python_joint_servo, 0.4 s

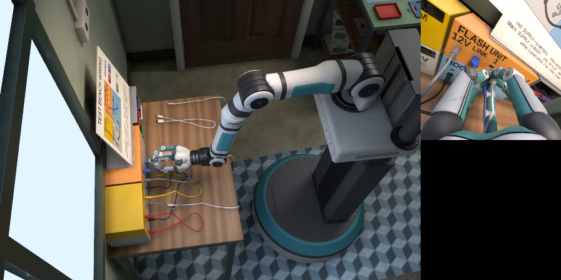R joints -6 80 89 12 -71 105, 776 23 908, 98 -10 -15, -14 -95 -29, 10, tips 0 -13 146, 11 -3 146, 8 13 146, -6 8 145, -10 -3 145. Torso joints 847. Base. Camera 629 781 2360, -5 -49 -87, -99 11 0
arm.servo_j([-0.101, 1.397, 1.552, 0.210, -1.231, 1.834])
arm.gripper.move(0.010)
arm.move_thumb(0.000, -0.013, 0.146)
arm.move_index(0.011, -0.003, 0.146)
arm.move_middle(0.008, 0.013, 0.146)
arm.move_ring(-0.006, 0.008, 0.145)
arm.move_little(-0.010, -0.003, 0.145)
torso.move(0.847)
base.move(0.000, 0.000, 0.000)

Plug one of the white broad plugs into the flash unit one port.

arm.servo_j([-0.099, 1.407, 1.522, 0.210, -1.210, 1.828])
arm.gripper.move(0.001)
arm.move_thumb(0.000, 0.000, 0.139)
arm.move_index(-0.006, 0.001, 0.135)
arm.move_middle(-0.002, -0.003, 0.136)
arm.move_ring(0.003, -0.004, 0.136)
arm.move_little(0.006, 0.002, 0.135)
